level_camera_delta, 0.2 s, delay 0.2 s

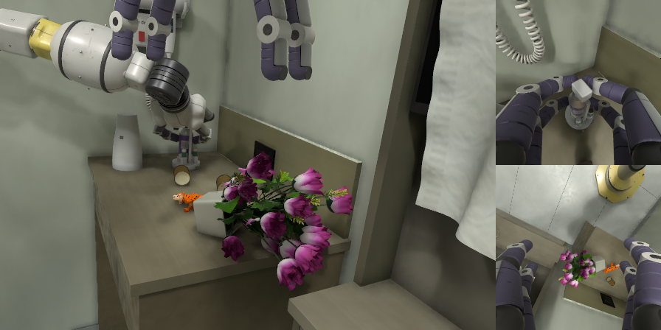R -53 4 473, 0 100 0, -83 0 56, 202, tips 29 -117 235, 29 116 235, -29 116 235, -29 -116 235. L -175 260 1186, 3 52 85, 100 1 -3, 6, tips 29 19 229, 29 -13 227, -29 -32 234, -29 31 234. Camera 384, 3 29 96, 100 -9 0

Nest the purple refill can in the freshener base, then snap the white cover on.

R500500500t500500500i500500500m500500500r500500500 L500500500500500500494t500486494i500519490m500540483r500460482
